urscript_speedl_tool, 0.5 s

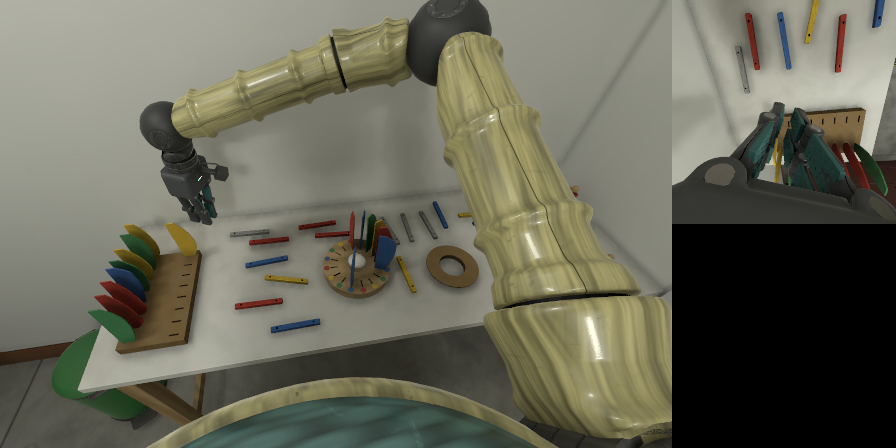R -316 512 517, -6 100 5, -24 3 -97, 12. Base. Camera 729, 0 73 69, 100 0 0

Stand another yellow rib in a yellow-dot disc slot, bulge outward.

speedl(in_tool([-0.148, -0.002, 0.039, -0.05, -0.02, -0.65]), a=5)
rq_move(228)
set_base([0.000, 0.000, 0.000])
